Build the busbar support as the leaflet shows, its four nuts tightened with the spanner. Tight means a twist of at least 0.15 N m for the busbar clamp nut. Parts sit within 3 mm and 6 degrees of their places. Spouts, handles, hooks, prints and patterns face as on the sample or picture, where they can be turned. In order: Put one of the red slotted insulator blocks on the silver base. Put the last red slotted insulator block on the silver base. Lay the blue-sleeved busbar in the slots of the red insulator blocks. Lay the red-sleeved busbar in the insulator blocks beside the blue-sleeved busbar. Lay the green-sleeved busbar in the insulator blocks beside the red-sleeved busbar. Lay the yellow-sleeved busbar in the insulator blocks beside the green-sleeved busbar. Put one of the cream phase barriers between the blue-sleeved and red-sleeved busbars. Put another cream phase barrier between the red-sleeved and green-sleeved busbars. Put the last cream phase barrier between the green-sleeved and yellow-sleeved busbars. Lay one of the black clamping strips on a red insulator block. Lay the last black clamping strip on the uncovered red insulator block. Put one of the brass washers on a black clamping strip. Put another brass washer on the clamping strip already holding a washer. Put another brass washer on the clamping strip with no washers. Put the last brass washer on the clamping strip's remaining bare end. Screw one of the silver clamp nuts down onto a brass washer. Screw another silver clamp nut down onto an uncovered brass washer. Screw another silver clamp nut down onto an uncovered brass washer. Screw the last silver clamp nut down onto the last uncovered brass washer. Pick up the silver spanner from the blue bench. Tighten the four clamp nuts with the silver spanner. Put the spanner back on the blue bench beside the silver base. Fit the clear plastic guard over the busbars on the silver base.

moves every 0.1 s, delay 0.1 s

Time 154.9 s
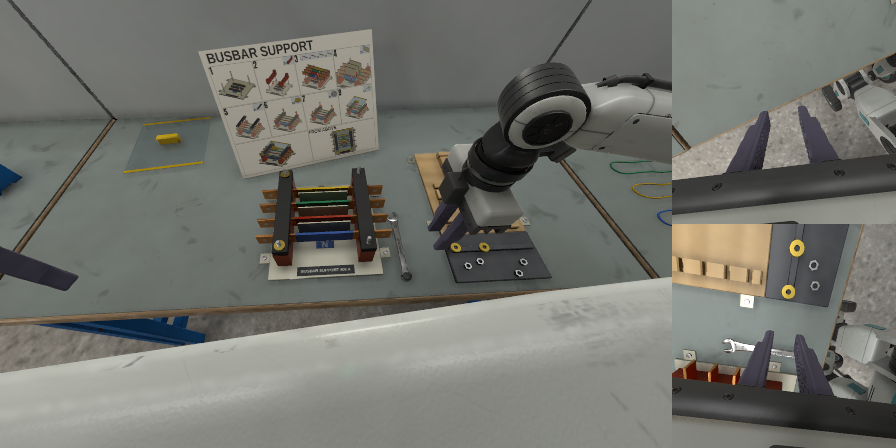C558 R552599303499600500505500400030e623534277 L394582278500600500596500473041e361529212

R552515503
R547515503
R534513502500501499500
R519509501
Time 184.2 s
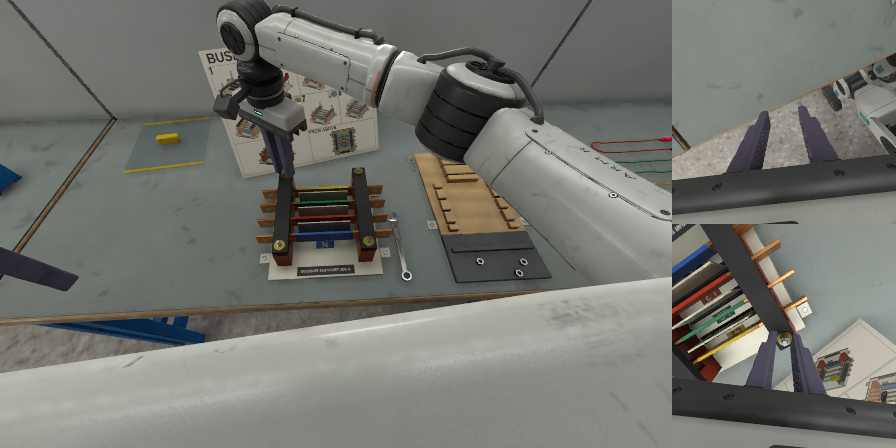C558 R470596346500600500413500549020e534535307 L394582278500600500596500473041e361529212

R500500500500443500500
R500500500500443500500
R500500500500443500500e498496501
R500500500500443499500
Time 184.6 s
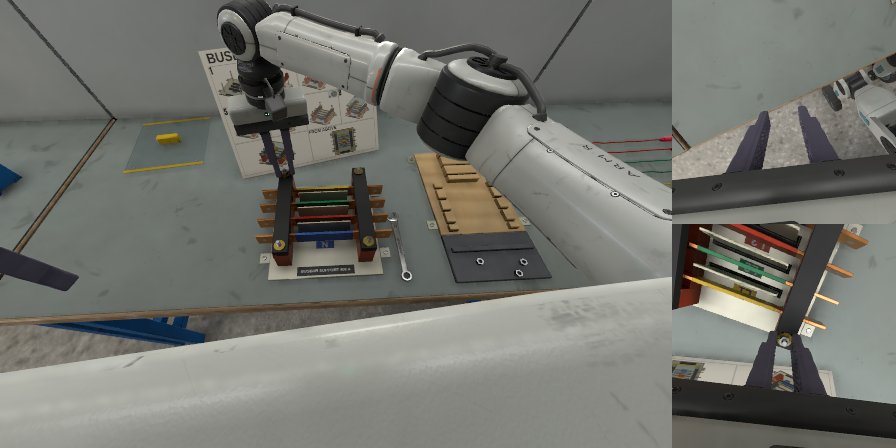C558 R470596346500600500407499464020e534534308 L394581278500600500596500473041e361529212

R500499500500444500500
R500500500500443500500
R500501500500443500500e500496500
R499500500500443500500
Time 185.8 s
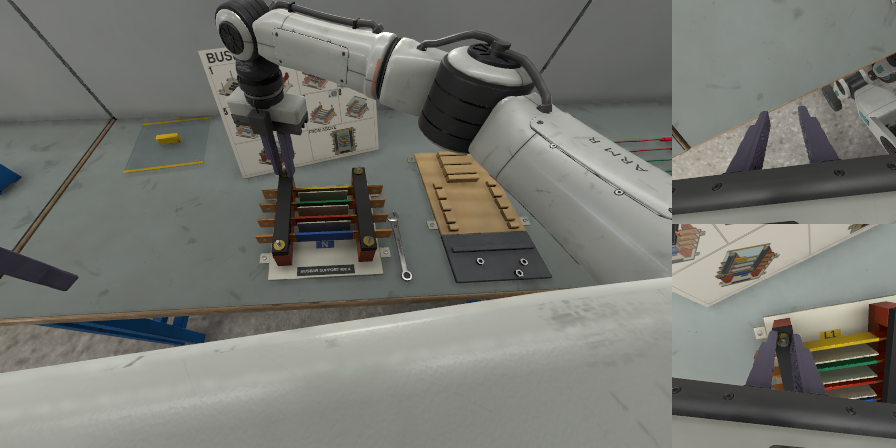C558 R470596346500600500599500484020e534531307 L394581278500600500596500473041e361529212

R500500500500443501500e503498501
R500500500500456501486
R500500500500479500500
hold
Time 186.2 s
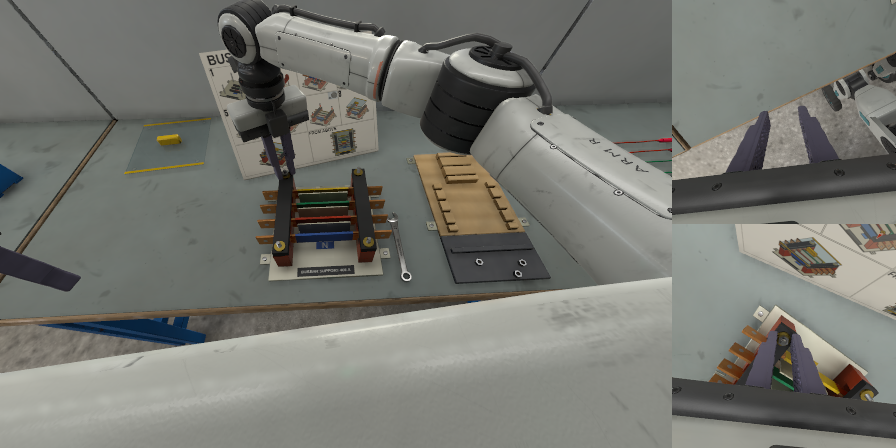C558 R470597346500600500585500553020e535532308 L394582278500600500596500473041e361529212

hold
hold
hold
R500499500500513500500
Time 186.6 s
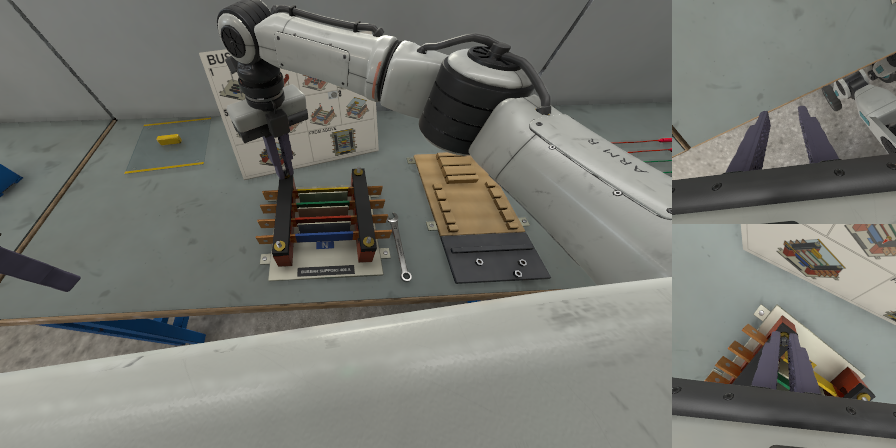C558 R470597346500600500584500554012e534532308 L394582278500600500596500473041e361529212

R500499500500536500500
R500499500500552500500
R500499500500557500500e502498500
R501499500500557500500
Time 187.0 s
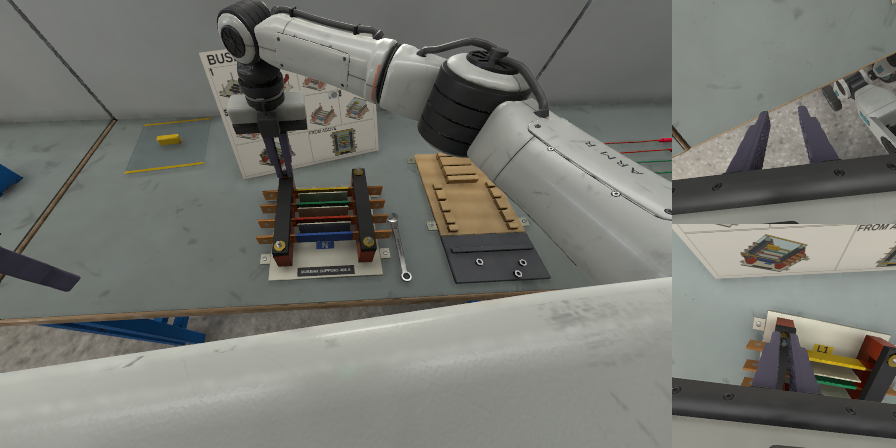C558 R469597346500600500600500499012e534533307 L394582278500600500596500473041e361529212

R501500500500557500500
R501500500500557500500
R501500500500557500500
R501500500500557500500e499498501
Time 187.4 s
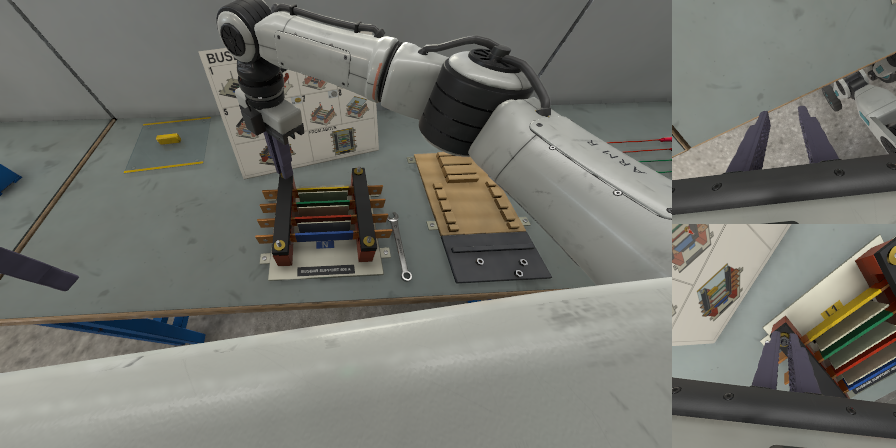C558 R469596346500600500563500422012e535533308 L394582278500600500596500473041e361529212

R501500500500557500500
R501500500500557500500
R501500500500557500500
R501500500500557500500
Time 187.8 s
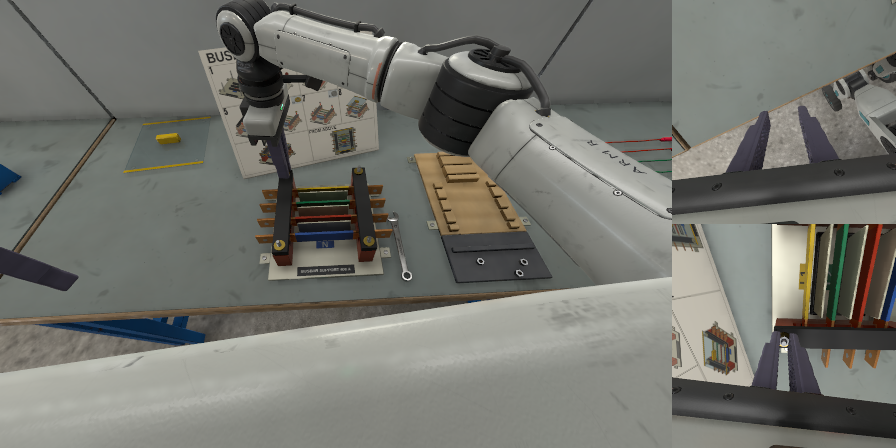C558 R469596346500600500481500402012e534532308 L394581278500600500596500473041e361529212

R501500500500557500500e501500500
R501500500500557500500
R501500500500557500500
R501500500500557500500
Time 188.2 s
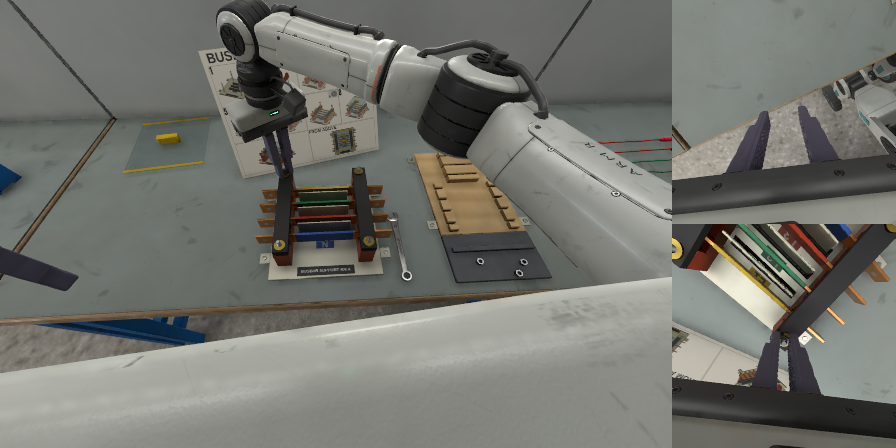C558 R469596346500600500413500451012e534533308 L394581278500600500596500473041e361529212

R501500500500556500500e501499500
R501500500499556500500
R501500500499557500500
R501500500500557500500
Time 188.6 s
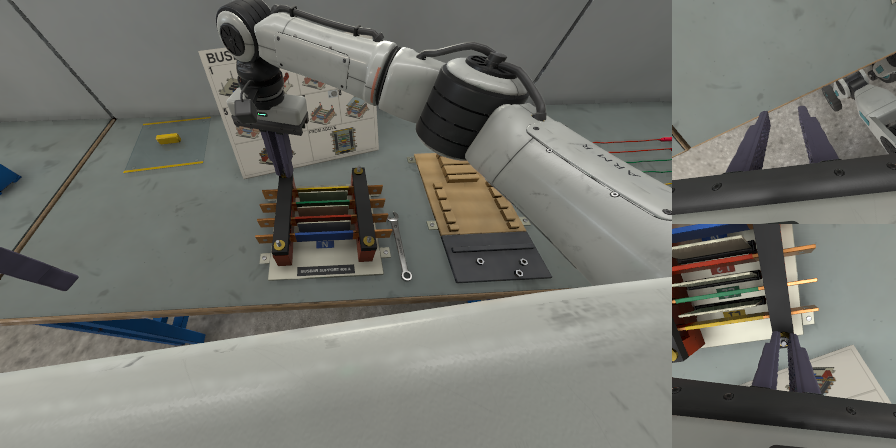C558 R470596346500600500406500535012e534534307 L394581278500600500596500473041e361529212

R500500500500557500500
R500500500500557500500e499499500
R500500500500557500500
R500500500500544500500
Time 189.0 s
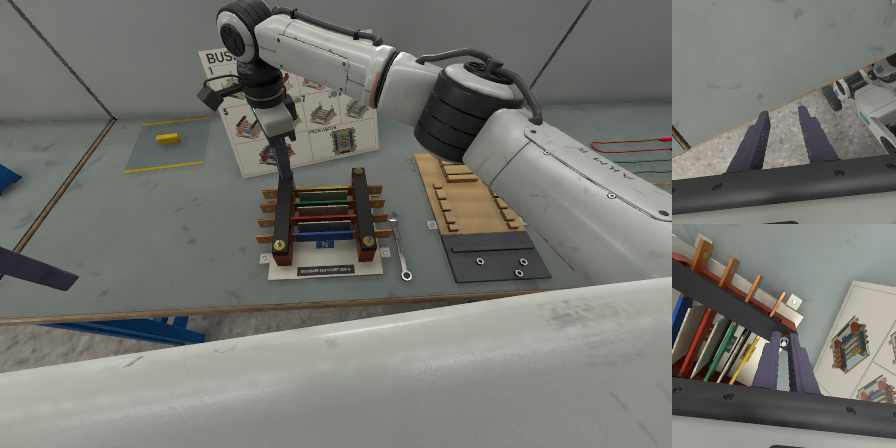C558 R469596346500600500457500590012e534535307 L394581278500600500596500473041e361529212

R500500500500521500500
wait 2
R500500500500500500510
R500500500500500500508
hold
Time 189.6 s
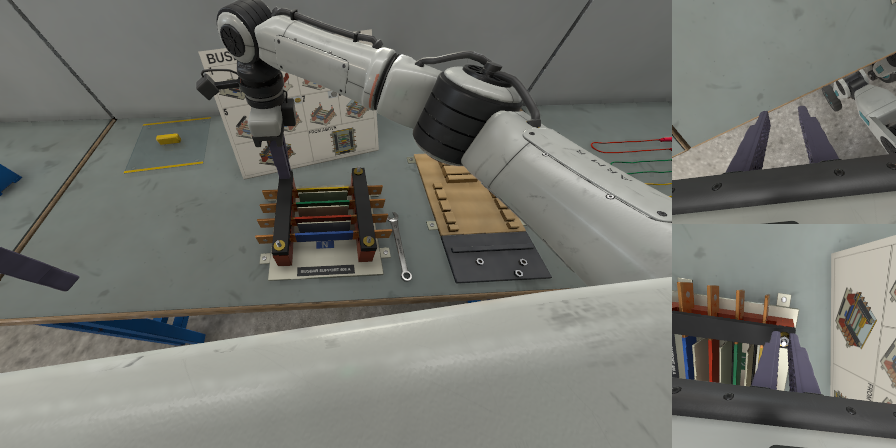C558 R470596346500600500496500600012e534536307 L394582278500600500596500473041e361529212

hold
hold
hold
R500499500500496500500
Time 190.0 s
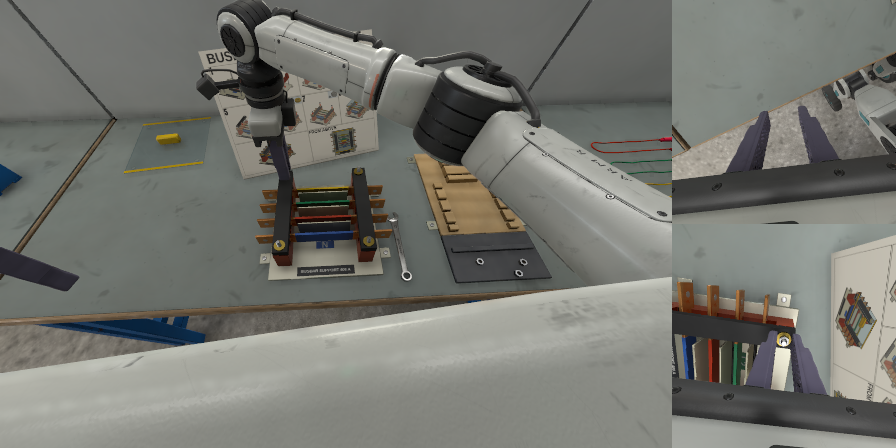C558 R470596346500600500496500600020e534536307 L394582278500600500596500473041e361529212

R500499500500476500500
R500500500500454500500
R500500500500445500500
R500500500500443500500e500495501
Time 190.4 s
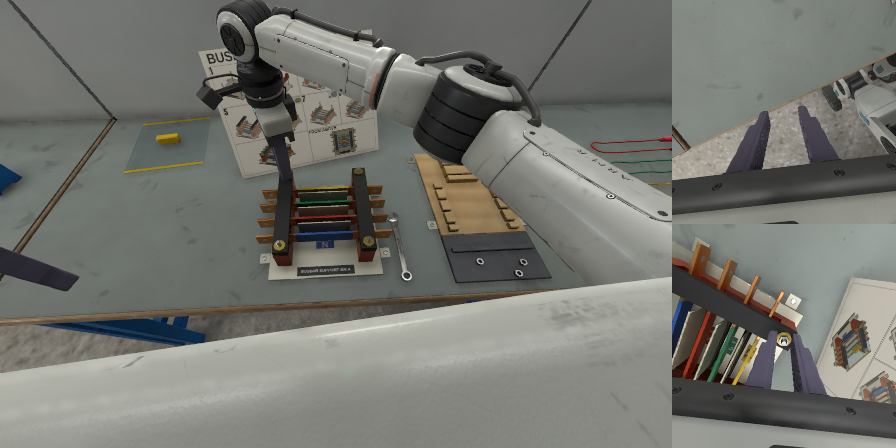C558 R470596346500600500451500587020e534536307 L394582278500600500596500473041e361529212

R500500500500443500500
R500500500500443500500
R500500500500443500500
R500500500500443500500
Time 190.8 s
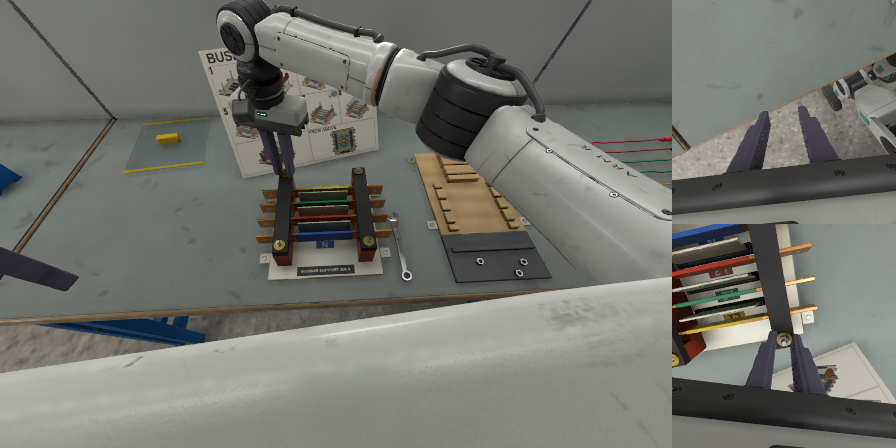C558 R470596346500600500404500529020e534534307 L394581278500600500596500473041e361529212

R500500500500443500500e499495501
R500500500500443500500
R500499500500444500500
R500500499500443500500
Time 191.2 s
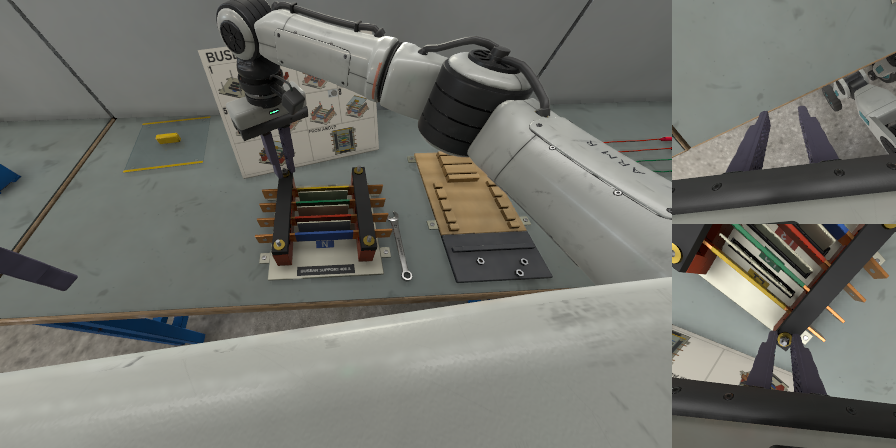C558 R470595346500600500423500436020e534533308 L394581278500600500596500473041e361529212

R500500500500443500500
R500500500500443500500e500495500
R500500500501443500500
R500500500501443500500
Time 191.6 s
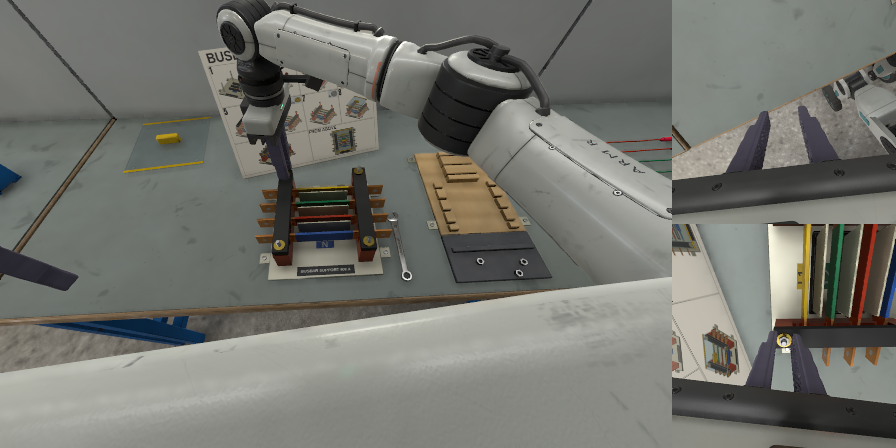C558 R470596346500600500499500400020e534533308 L394581278500600500596500473041e361529212

R500500500500443500500
R500500500500444500500
R500500500500444500500
R500500500500443500500e501496500
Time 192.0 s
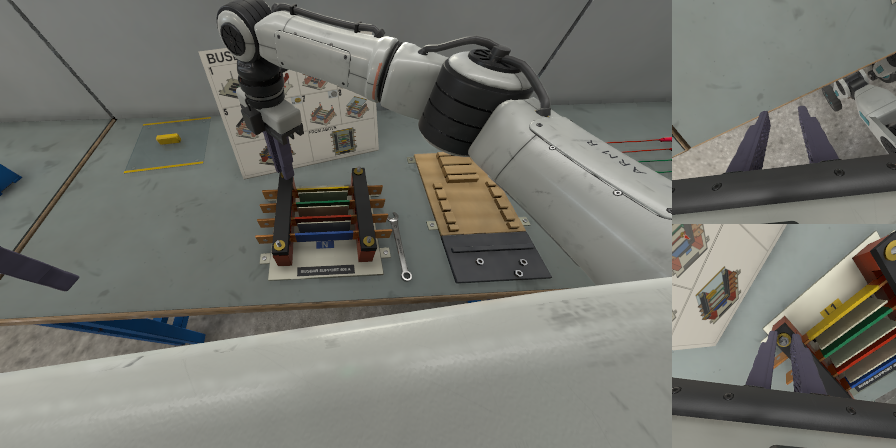C558 R470596346500600500576500435020e534533308 L394582278500600500596500473041e361529212

R500500500500443500500
R500499500500443500500
R500500500500443500500
R500500500500447500497
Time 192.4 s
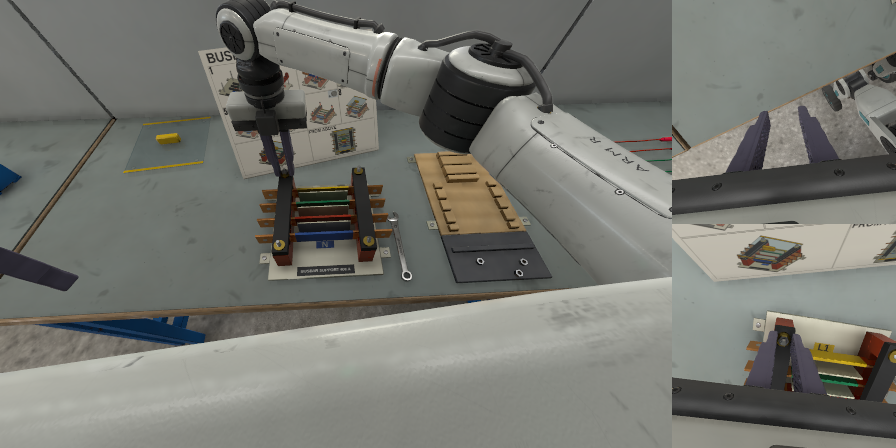C558 R470596346500600500599500516020e534531308 L394581278500600500596500473041e361529212

R500500500500467500496
Re502496500
hold
R500499500500500500497
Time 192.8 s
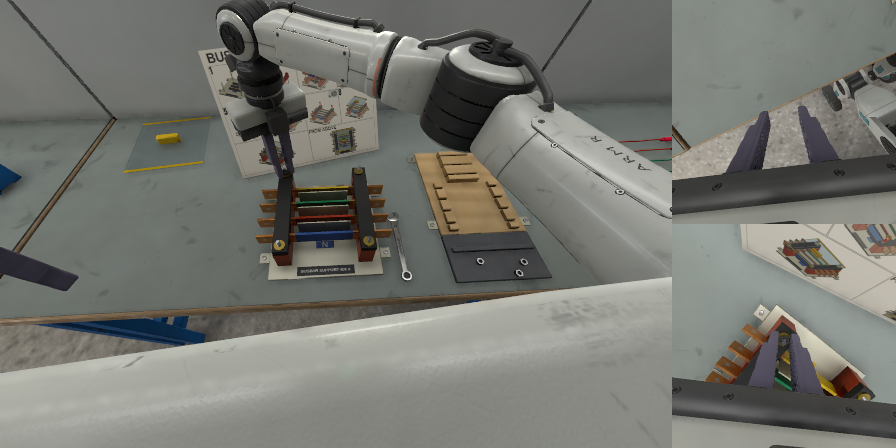C558 R470596346500600500584500554016e534531308 L394581278500600500596500473041e361529212

hold
R500500500500500500497
hold
R500500501500504500500
R500500501500525500496
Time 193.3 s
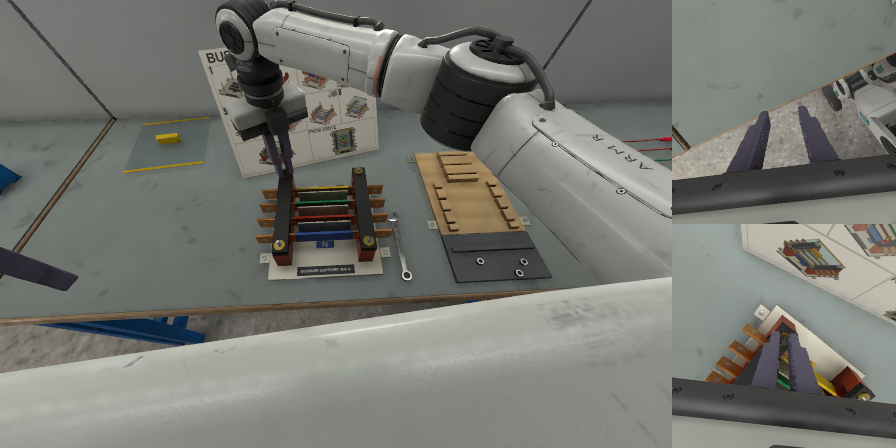C558 R470596346500600500584500554013e534531308 L394581278500600500596500473041e361529212

R500500501501546500509
R500500501501555500500
R501500501500557500500
R501500501500558500500e502499500
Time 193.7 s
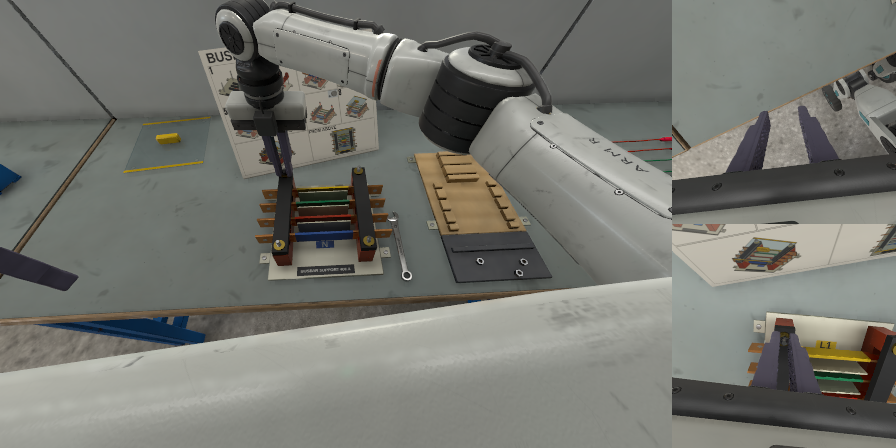C558 R469596346500600500599500488013e534532308 L394581278500600500596500473041e361529212

R501500501500558500500
R501500501500557499500
R501500501500557499500
R501500500500558500500e501500501
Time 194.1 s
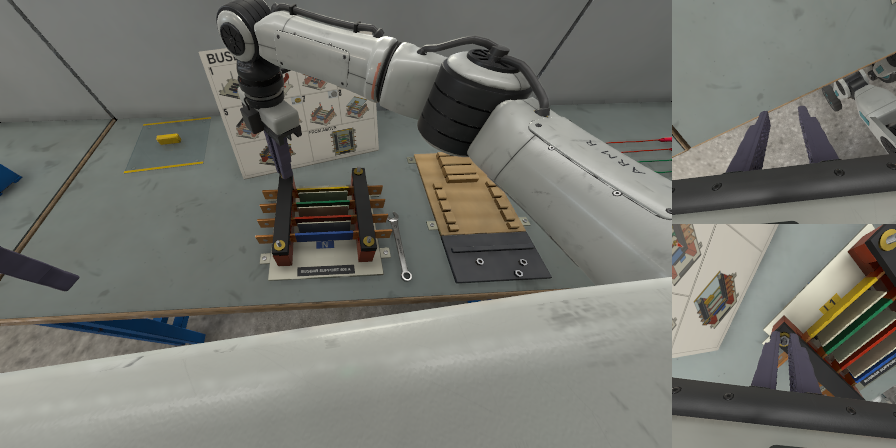C558 R469596346500600500554500416013e534532308 L394582278500600500596500473041e361529212

R501500500500558500509
R500500500500558500509
R499500500500558500509e499500500
R500500500500558500500
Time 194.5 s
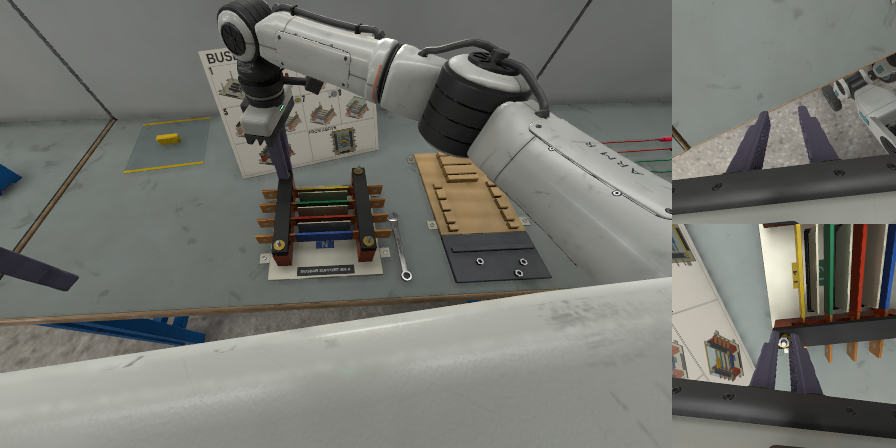C558 R470596346500600500469500405015e535533308 L394582278500600500596500473041e361529212

R500500500500557500500
R500501500500557500497
R500501501500558500500e498500500
R500501501500558500509
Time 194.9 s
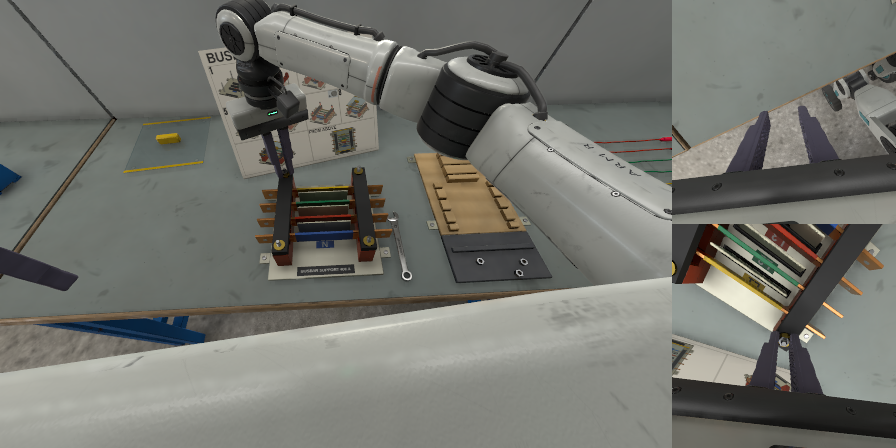C558 R470596346500600500407500463015e534534308 L394581278500600500596500473041e361529212

R500500501500557500500
R501500500500557500497
R501500500500554500508e502501500
R500500500500533500500
